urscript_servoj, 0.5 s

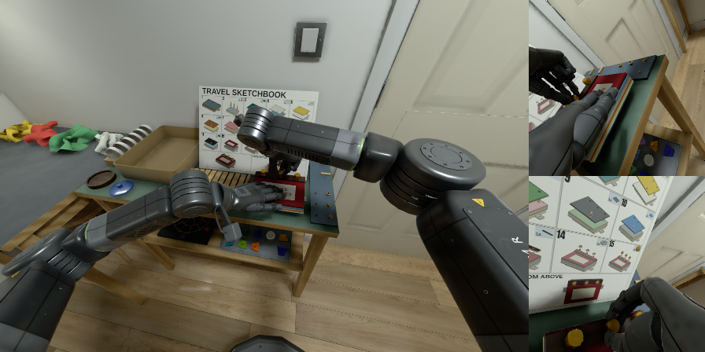R joints 104 5 -89 74 60 -106 113, 596 -11 878, 1 4 -100, 67 -75 -2, 11, tips 14 33 124, 25 58 126, 6 59 125, -10 43 55, -22 42 51. L joints 66 41 -57 126 54 -72 26, 453 55 832, 9 -8 -99, -67 73 -12, 30, tips 56 -104 75, 27 -143 96, 4 -154 102, -18 -145 98, -40 -123 85. Torso joints 172. Base. Head 4 33. Camera 171 8 1258, 73 6 -68, 7 -100 -1
servoj([1.8176, 0.0794, -1.5617, 1.2925, 1.0505, -1.8464, 1.9773]) # right
rq_move(226) # right
set_thumb([0.014, 0.033, 0.124]) # right
set_index([0.025, 0.058, 0.126]) # right
set_middle([0.006, 0.059, 0.125]) # right
set_ring([-0.010, 0.043, 0.055]) # right
set_little([-0.022, 0.042, 0.051]) # right
servoj([1.1596, 0.7109, -0.9902, 2.1955, 0.9486, -1.2640, 0.4556]) # left
rq_move(176) # left
set_thumb([0.056, -0.104, 0.075]) # left
set_index([0.027, -0.143, 0.096]) # left
set_middle([0.004, -0.154, 0.102]) # left
set_ring([-0.018, -0.145, 0.098]) # left
set_little([-0.040, -0.123, 0.085]) # left
set_torso([0.172])
set_base([0.000, 0.000, 0.0000])
set_head([0.0678, 0.5713])

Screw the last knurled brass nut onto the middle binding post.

servoj([1.8182, 0.2790, -1.5626, 1.5444, 0.9990, -1.5207, 1.5309]) # right
rq_move(205) # right
set_thumb([0.014, 0.028, 0.124]) # right
set_index([0.025, 0.064, 0.125]) # right
set_middle([0.006, 0.065, 0.124]) # right
set_ring([-0.010, 0.044, 0.055]) # right
set_little([-0.021, 0.042, 0.051]) # right
servoj([1.1754, 0.6926, -1.0099, 2.1645, 0.9792, -1.3098, 0.4507]) # left
rq_move(216) # left
set_index([0.027, -0.143, 0.097]) # left
set_middle([0.005, -0.133, 0.120]) # left
set_ring([-0.018, -0.144, 0.098]) # left
set_little([-0.040, -0.122, 0.086]) # left
